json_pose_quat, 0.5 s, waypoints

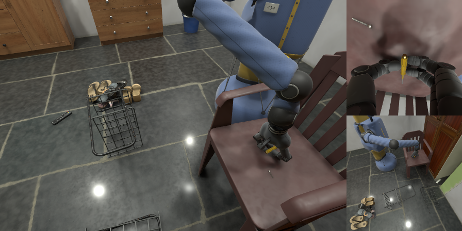R 733 138 428, -23 15 -96, -54 -84 0, 9, tips 0 -18 158, 15 14 160, -15 14 160. Camera 1306 -8 1090, -62 -34 -71, -46 89 -2
{"arm": {"position": [0.733, 0.138, 0.428], "rotation": [0.041, -0.949, 0.281, 0.136], "gripper": 0.009, "thumb": [0.000, -0.018, 0.158], "index": [0.015, 0.014, 0.160], "middle": [-0.015, 0.014, 0.160]}}

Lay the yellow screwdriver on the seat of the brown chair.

{"arm": {"position": [0.733, 0.138, 0.429], "gripper": 0.019, "thumb": [0.000, -0.023, 0.159], "index": [0.015, 0.018, 0.160], "middle": [-0.015, 0.020, 0.161]}}
